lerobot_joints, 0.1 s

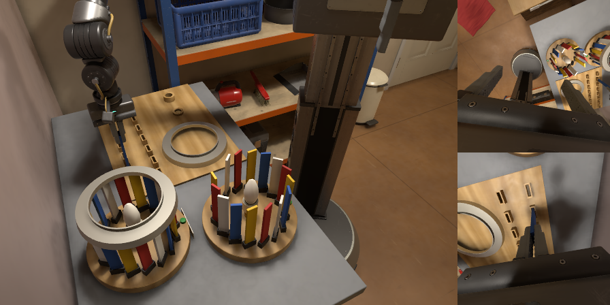R joints 84 89 -121 98 -53 -5 -118, 293 -625 152, 0 0 -100, 58 -81 0, 5. L joints 148 -6 -130 99 -34 50 -160, 458 -1 546, 0 0 -100, 0 -100 0, 110. Torso joints 933. Base. Camera 954 -221 759, -72 -10 -68, -14 99 0
{"right_j1.pos": 83.9, "right_j2.pos": 88.5, "right_j3.pos": -120.7, "right_j4.pos": 98.0, "right_j5.pos": -53.2, "right_j6.pos": -5.0, "right_j7.pos": -117.5, "right_grip.pos": 5, "left_j1.pos": 147.8, "left_j2.pos": -6.0, "left_j3.pos": -129.9, "left_j4.pos": 98.7, "left_j5.pos": -33.6, "left_j6.pos": 50.3, "left_j7.pos": -160.0, "left_grip.pos": 100, "t1.pos": 932.5, "forward.pos": 0.0, "left.pos": 0.0, "turn_left.pos": 0.0}

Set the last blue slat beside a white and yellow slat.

{"right_j1.pos": 87.4, "right_j2.pos": 91.0, "right_j3.pos": -116.1, "right_j4.pos": 102.8, "right_j5.pos": -61.7, "right_j6.pos": -6.2, "right_j7.pos": -114.5, "right_grip.pos": 0, "left_j1.pos": 147.8, "left_j2.pos": -5.8, "left_j3.pos": -130.0, "left_j4.pos": 98.9, "left_j5.pos": -33.6, "left_j6.pos": 50.2, "left_j7.pos": -160.0, "left_grip.pos": 100, "t1.pos": 932.6, "forward.pos": 0.0, "left.pos": 0.0, "turn_left.pos": 0.0}
